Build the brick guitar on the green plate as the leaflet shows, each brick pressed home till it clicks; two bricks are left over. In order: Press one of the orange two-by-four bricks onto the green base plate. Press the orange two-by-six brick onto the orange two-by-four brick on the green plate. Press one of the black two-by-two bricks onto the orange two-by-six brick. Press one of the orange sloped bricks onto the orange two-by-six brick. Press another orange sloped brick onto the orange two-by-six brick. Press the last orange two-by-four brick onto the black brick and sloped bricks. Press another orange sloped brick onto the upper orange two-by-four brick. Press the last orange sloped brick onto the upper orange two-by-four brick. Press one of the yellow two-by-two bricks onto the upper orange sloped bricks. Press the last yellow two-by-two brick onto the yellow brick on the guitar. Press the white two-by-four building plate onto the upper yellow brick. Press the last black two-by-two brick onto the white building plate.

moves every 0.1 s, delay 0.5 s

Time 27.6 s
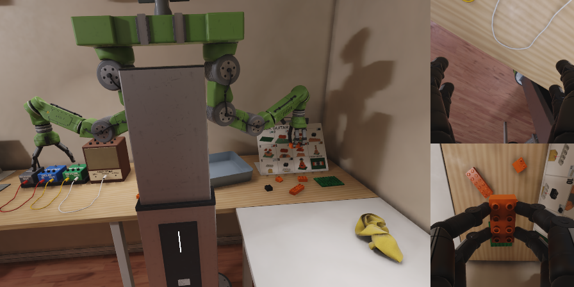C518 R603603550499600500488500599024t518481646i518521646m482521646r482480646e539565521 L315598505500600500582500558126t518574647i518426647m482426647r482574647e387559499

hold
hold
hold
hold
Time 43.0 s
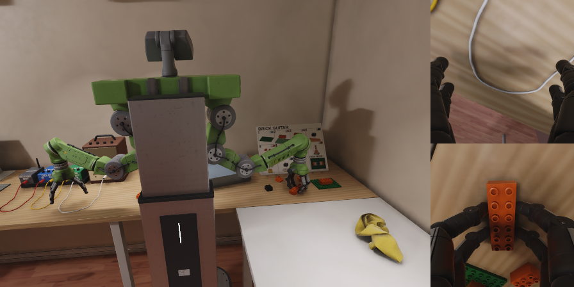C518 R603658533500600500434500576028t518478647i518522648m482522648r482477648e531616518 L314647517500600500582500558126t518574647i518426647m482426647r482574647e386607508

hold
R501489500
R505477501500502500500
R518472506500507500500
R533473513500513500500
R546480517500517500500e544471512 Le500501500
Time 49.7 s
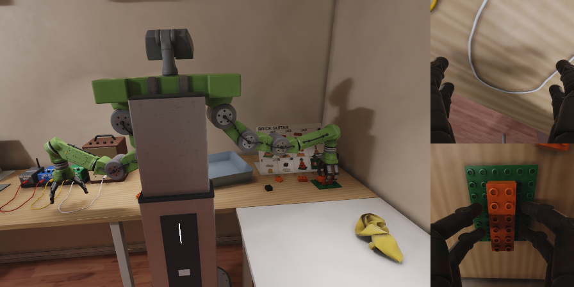C518 R648651548501600500487501599046t519469647i518531646m482531646r482469646e573595530 L314647517500600500582500558126t518574647i518426647m482426647r482574647e386607508

R434498515500496502500
R436502515500496502500i500499500
R437505515500497502500
R438508514499497502500
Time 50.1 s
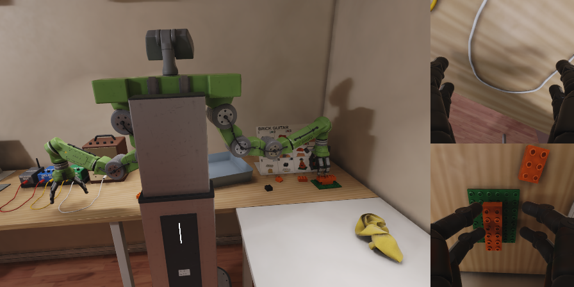C518 R634642552502600500484500599046t519469647i518531646m482531646r482469646e564599530 L314647517500600500582500558126t518574647i518426647m482426647r482574647e386607508

R440510513499497502500
R443510513500497502500
R454509510500497502500
R468507507
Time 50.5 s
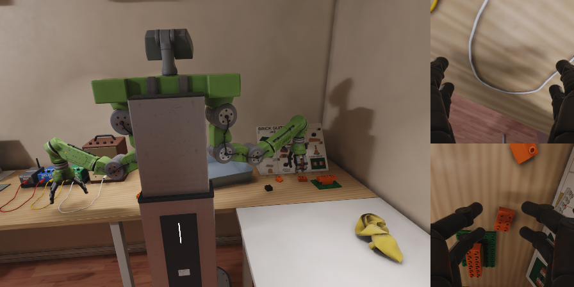C518 R606641559503600501479500598046t519469647i518531646m482531646r482469646e542606529 L314647517500600500582500558126t518574647i518426647m482426647r482574647e386607508

R484504504500499502500
R495502501
hold
hold
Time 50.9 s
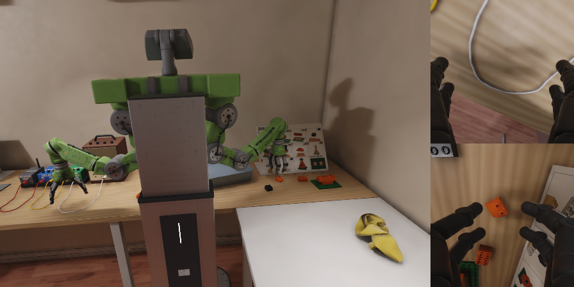C518 R582645565502600500475500597046t519469647i518531646m482531646r482469646e524611525 L313647517500600500582500558126t518574647i518426647m482426647r482574647e386607508

hold
hold
hold
R501501500
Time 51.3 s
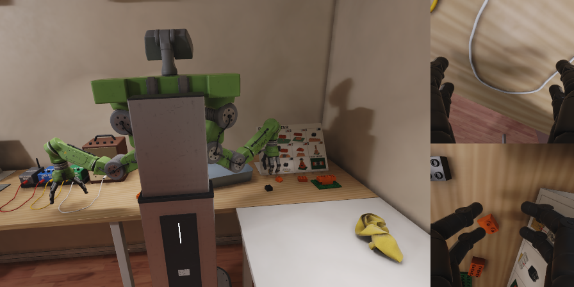C518 R576646566501600500474500596046t519469647i518531646m482531646r482469646e519612523 L313647517500600500582500558126t518574647i518426647m482426647r482574647e386607508

hold
hold
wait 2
B492500500
B477500500
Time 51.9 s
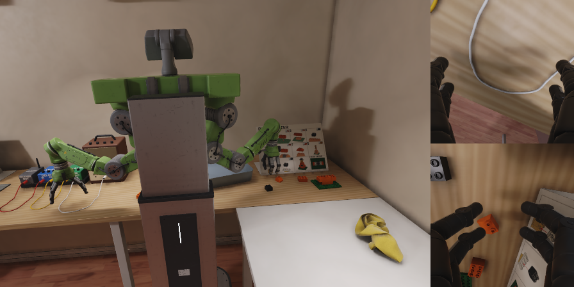C518 R576646566500600500474500596046t519469647i518531646m482531646r482469646e519612523 L313647517500600500582500558126t518574647i518426647m482426647r482574647e386607508

B461500500
B451500500
B447500500
B449500500
B457500500
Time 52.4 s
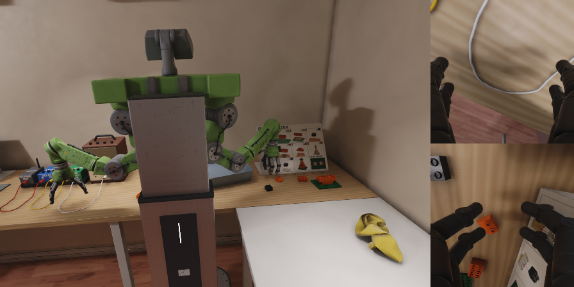C518 R576647566500600500474500596046t519469647i518531646m482531646r482469646e519612522 L313647516500600499582500558126t518574647i518426647m482426647r482574647e386607507

B472500500
B488500500
hold
hold
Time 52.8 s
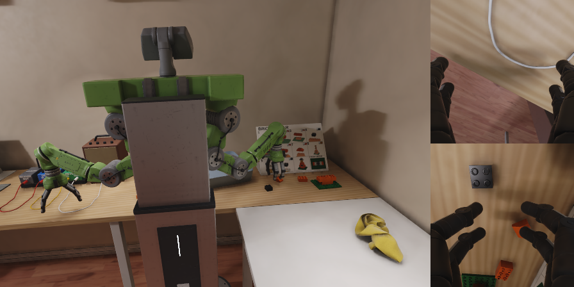C518 R577646546500600501474500596046t519469647i518531646m482531646r482469646e520612503 L315647496500600500582500558126t518574647i518426647m482426647r482574647e388607488

hold
hold
hold
hold
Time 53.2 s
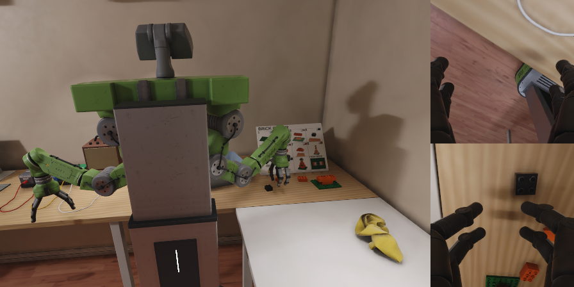C518 R578646532500600501474499596046t519469647i518531646m482531646r482469646e522612490 L316647482500600500582500558126t518574647i518426647m482426647r482574647e389607475

hold
hold
R486502506
R473503511e486500494
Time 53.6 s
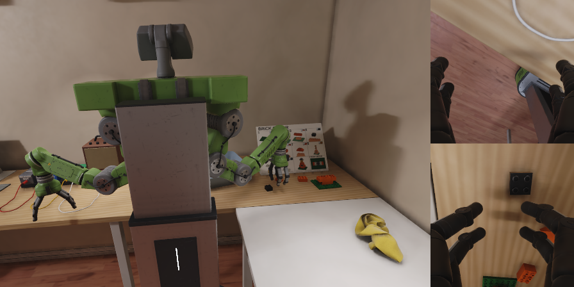C518 R578647534500600500474500596046t519469647i518531646m482531646r482469646e521612490 L316647485500600499582500558126t518574647i518426647m482426647r482574647e389607475

R470503512
R474502510
R484502506
hold
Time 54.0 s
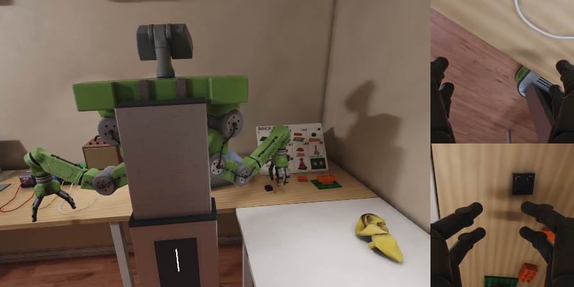C518 R578646533500600500474500596046t519469647i518531646m482531646r482469646e521612490 L316647484500600500582500558126t518574647i518426647m482426647r482574647e389607475

hold
hold
hold
hold
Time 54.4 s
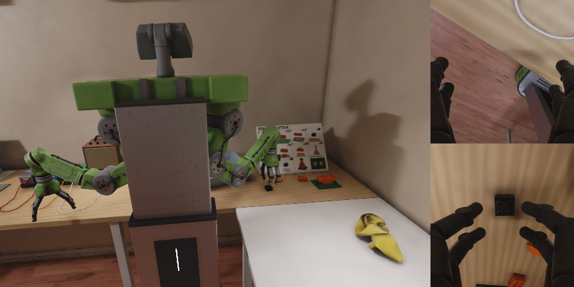C518 R567648539501600500474500596046t519469647i518531646m482531646r482469646e516613488 L316647484500600500582500558126t518574647i518426647m482426647r482574647e389607475

R509505501
R517510502
R516516502
R510519501
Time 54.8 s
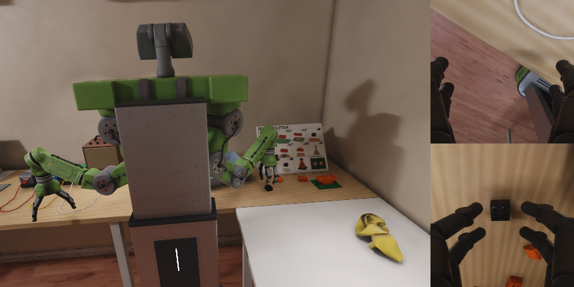C518 R566648539500600500474500596046t519469647i518531646m482531646r482469646e516613488 L316647484500600500582500558126t518574647i518426647m482426647r482574647e389607475

R504518500
R501513499500500500500t500503500i500498500m500498500r500502500
R500508499t500508500i500492500m500493500r500508500
R500504499t500512500i500489500m500489500r500512500
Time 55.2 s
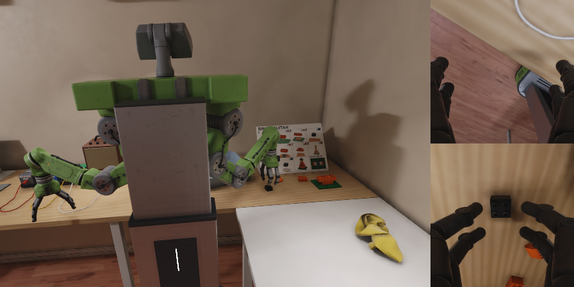C518 R569650540500600500474500596046t519469647i518531646m482531646r482469646e518614490 L316647484500600500582500558126t518574647i518426647m482426647r482574647e389607475

Rt500512500i500489500m500489500r500512500
Rt500505500i500490500m500489500r500511500
Rt500499499i500501500m500496500r500505500
Rt500499499m500496500r500504500
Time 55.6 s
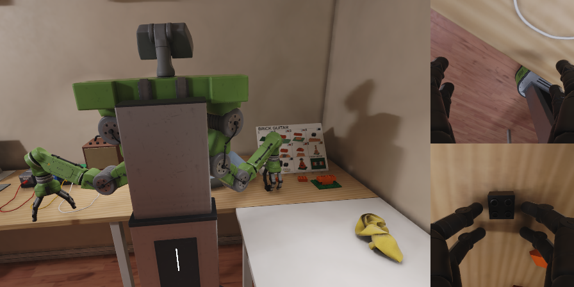C518 R572657540500600500474500596045t519469647i518530646m482531646r482469646e519619490 L316647484500600500582500558126t518574647i518426647m482426647r482574647e389607475

Rt500510497i500489496m500492497r500508497
Rt500524491i500469487m500474488r500526487
Rt500534483i500454474m500461475r500539474
Rt500535480i500450468m500465474r500535473
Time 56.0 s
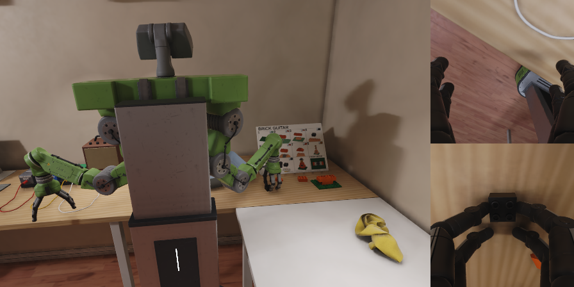C518 R572658540500600500474500596028t519479647i518523647m482519646r482482647e519620490 L316647484500600500582500558126t518574647i518426647m482426647r482574647e389607475

R501498499t500535480m500468477r500532476
R502486500500499500500
R506474500500494500500
R518472502500478500500
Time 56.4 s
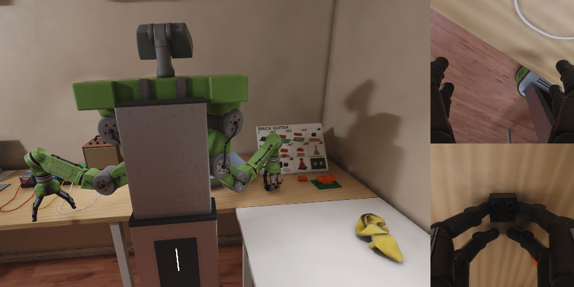C518 R572659540500600500474500596026t519480646i518523646m482509643r482492643e519620490 L316647484500600500582500558126t518574647i518426647m482426647r482574647e389607475

R532478503500462500500
R540484505500453500500
R541487505500451500500
R542488505500450500500
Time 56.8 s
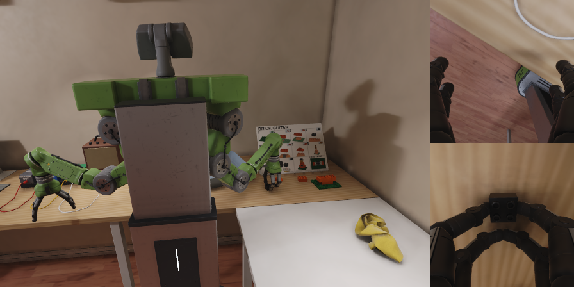C518 R572656540500600500473500596024t519481646i518522646m482505641r482496641e519619490 L316647484500600500582500558126t518574647i518426647m482426647r482574647e389607475

R541489504501450499500
R541491504501450499500
R541492504501450499500
R541493505501450499500
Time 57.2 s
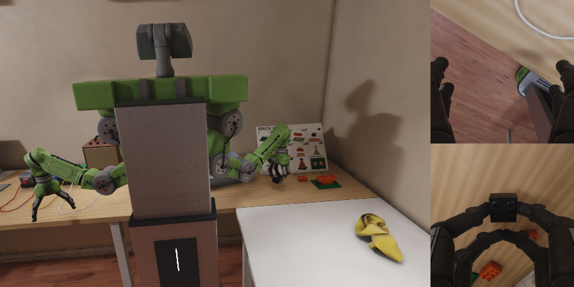C518 R583647541500600500432500573024t519482646i518522646m482505641r482496641e527609496 L316647484500600500582500558126t518574647i518426647m482426647r482574647e389607475

R541495505501450499500
R541496504501450499500
R541497504501450498500
R541498505501450498500
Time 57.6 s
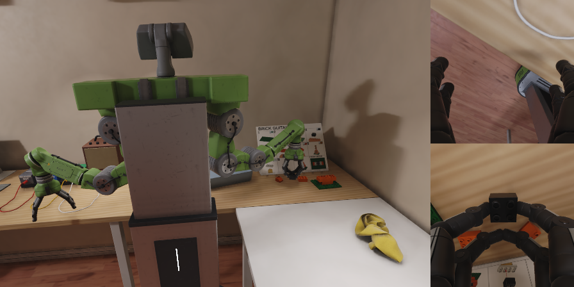C518 R599643543499600500402499517024t519482646i518522646m482505641r482496641e540599502 L316647484500600500582500558126t518574647i518426647m482426647r482574647e389607475

R541499505501450499500
R540499505501451499500
R537501504501455498500
R526508503502469498500
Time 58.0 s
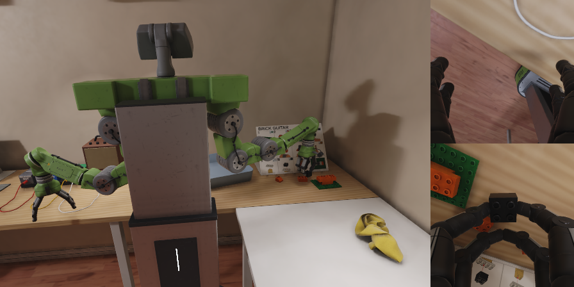C518 R618640545498600499421498439024t519482646i518522646m482505641r482496641e554590507 L316647484500600500582500558126t518574647i518426647m482426647r482574647e389607475

R514514501501483498500
R505511500501493499500
R501503500501498499500
hold
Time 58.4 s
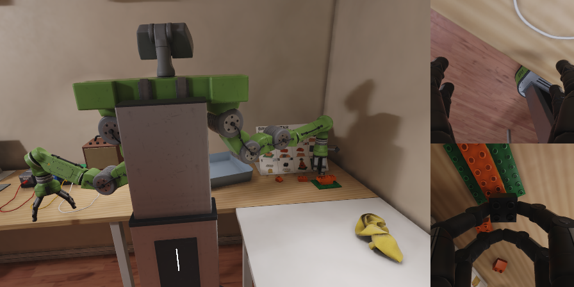C518 R636640547498600499482499402024t519482646i518522646m482505641r482496641e568578512 L316647484500600500582500558126t518574647i518426647m482426647r482574647e389607475

hold
hold
hold
hold
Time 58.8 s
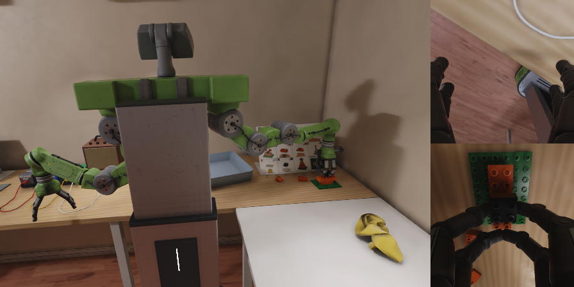C518 R643644547499600499513499401024t519482646i518522646m482505641r482496641e575575513 L316647484500600500582500558126t518574647i518426647m482426647r482574647e389607475

hold
R498499498
hold
R499499499
hold
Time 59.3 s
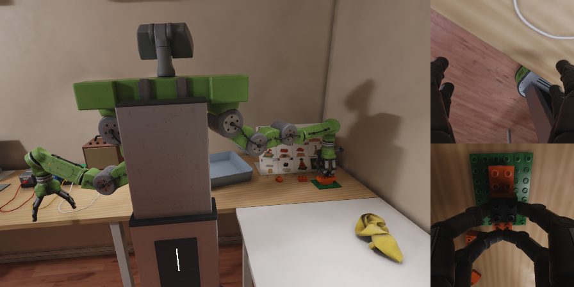C518 R644644548500600500513500401024t519482646i518522646m482505641r482496641e575575513 L316647484500600500582500558126t518574647i518426647m482426647r482574647e389607475

hold
R499500501
R498501501500500499500e498507501
R498502500e498511500 Le500500500
R499503499
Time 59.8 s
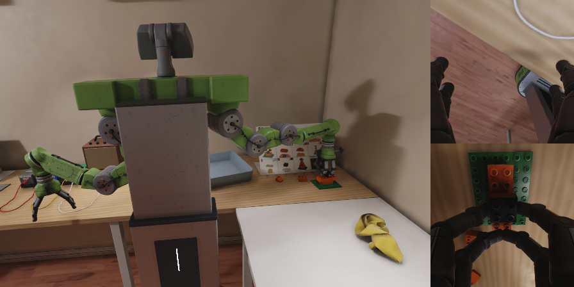C518 R643645547500600500513500401024t519482646i518522646m482505641r482496641e574576513 L316647484500600500582500558126t518574647i518426647m482426647r482574647e389607475

R500501499
R499501499
R499500499
R499501499
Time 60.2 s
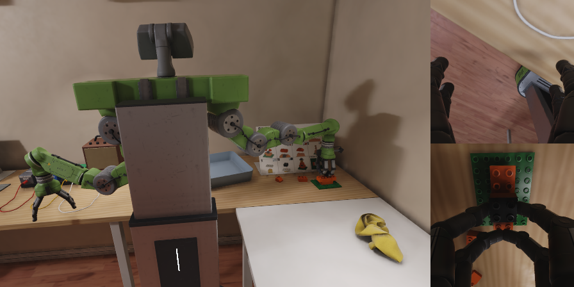C518 R643645548500600500513500401024t519482646i518522646m482505641r482496641e574576513 L316647484500600500582500558126t518574647i518426647m482426647r482574647e389607475

R499502499
R499504499
R499506499
R499508499
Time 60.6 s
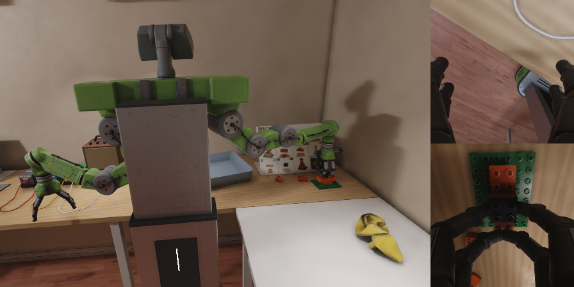C518 R643646548501600500513500401024t519482646i518522646m482505641r482496641e574578513 L316647484500600500582500558126t518574647i518426647m482426647r482574647e389607475

R499509499
R499509499
hold
hold
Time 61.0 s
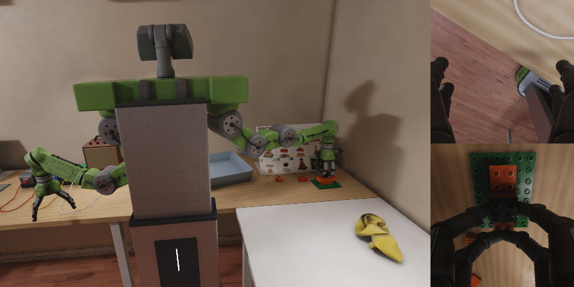C518 R643647548501600500513500401024t519482646i518522646m482505641r482496641e574579513 L316647484500600500582500558126t518574647i518426647m482426647r482574647e389607475

R499503499
R500499499
R500498499
R499497499
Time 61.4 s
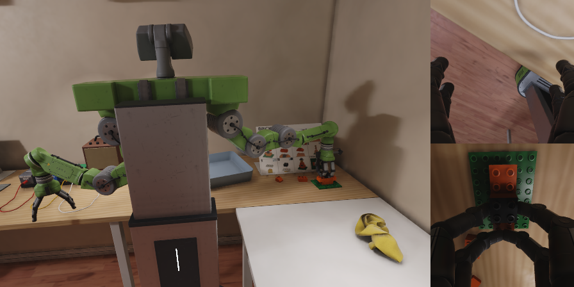C518 R643648548502600500513500401024t519482646i518522646m482505641r482496641e574579513 L316647484500600500582500558126t518574647i518426647m482426647r482574647e389607475

hold
R499497499
hold
hold
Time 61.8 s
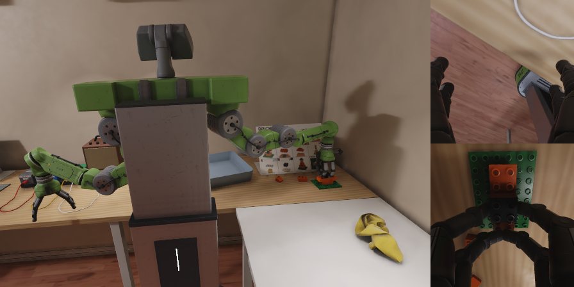C518 R643648548501600500513500401024t519482646i518522646m482505641r482496641e574579513 L316647484500600500582500558126t518574647i518426647m482426647r482574647e389607475

hold
hold
R499498499
hold
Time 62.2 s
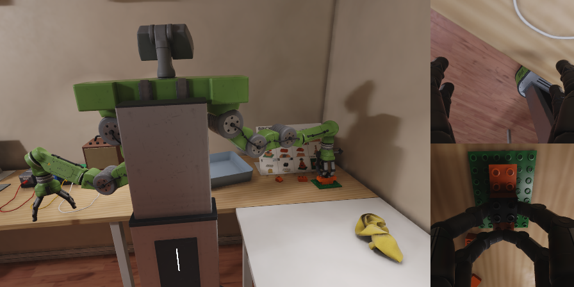C518 R643647548501600500513500401024t519482646i518522646m482505641r482496641e574579513 L316647484500600500582500558126t518574647i518426647m482426647r482574647e389607475

R499498499
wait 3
R499500499t500518492i500472488m500483490r500518490
R499501499t501500500i500499500m500499500r500501500
Rt500499500i500501500m500501500r500499500
Rt500499500i500501500m500501500r500499500
Rt500499500i500501500m500501500r500499500
Rt500498500i500502500m500502500r500498500
Rt500491500i500508500m500515502r500485502
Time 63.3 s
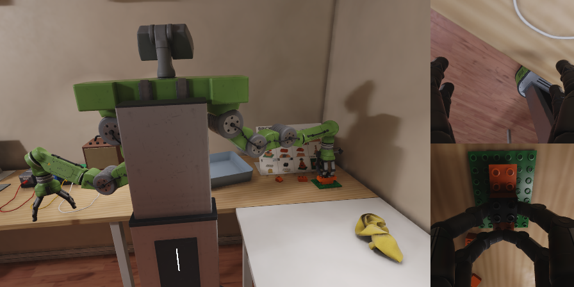C518 R643647548501600500513500401025t519482646i518522646m482505641r482496641e574579513 L316647484500600500582500558126t518574647i518426647m482426647r482574647e389607475

Rt499488500i500510500m500519503r500480503
Rt500492500i500507500m500518503r500481503
Rt500498500i500501499m500512502r500487502
R499496499i500498500
R498485499500502500500m500504501r500496501
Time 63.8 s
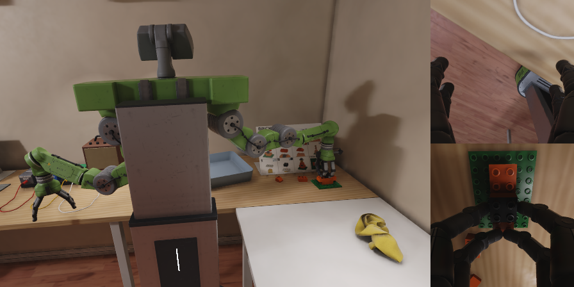C518 R643647548501600500513500401031t519478646i518525647m482508642r482493642e574579513 L316647484500600500582500558126t518574647i518426647m482426647r482574647e389607475

R496474500500507501500
R488477502500523502500
R480487504500539503500
R475497506501547503500
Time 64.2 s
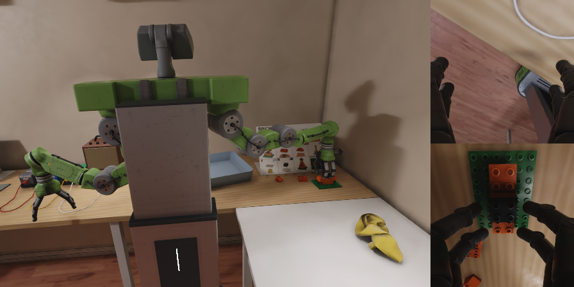C518 R643647548501600500513500401049t519468646i518533647m482527645r482473645e574579513 L316647484500600500582500558126t518574647i518426647m482426647r482574647e389607475

R474501507502550503500
R474504506502551504500
R474504505502551504500
R474504505503550503500
